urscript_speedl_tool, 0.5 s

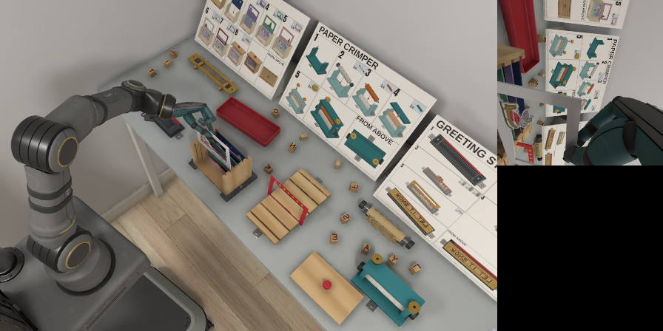R -96 862 638, 58 58 -56, 75 -12 65, 0, tips 12 32 105, 14 44 106, 5 37 59. Base. Camera 1079, 1 85 53, 100 -1 0

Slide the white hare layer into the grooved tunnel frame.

speedl(in_tool([0.015, -0.001, 0.006, 0.00, 0.01, 0.01]), a=5)
rq_move(255)
set_thumb([0.000, 0.000, 0.000])
set_index([0.000, 0.000, 0.000])
set_middle([0.000, 0.000, 0.000])
set_base([0.000, 0.000, 0.000])
